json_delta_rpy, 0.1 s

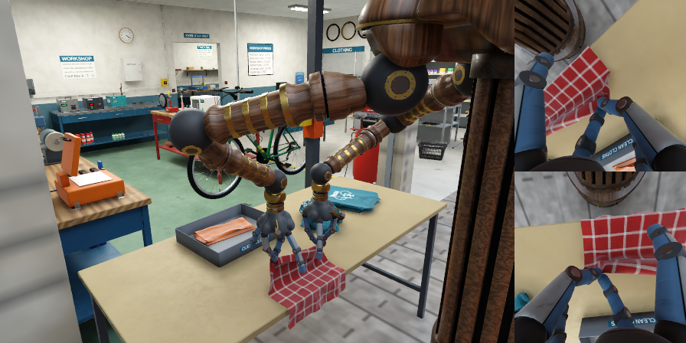R 517 -84 112, 0 0 -100, 77 64 0, 0, tips 0 -9 178, 116 0 177, -2 9 179, -116 0 177. L 516 158 140, 0 0 -100, -8 100 0, 0, tips 0 5 178, 116 0 177, -11 -4 181, -115 0 177. Base. Camera -267 910 789, 72 -62 -29, -66 -75 -3

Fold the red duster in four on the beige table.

{"right": {"position": {"x": -6.9, "y": 0.0, "z": -1.8}}, "left": {"position": {"x": -7.1, "y": -0.8, "z": -2.0}}}
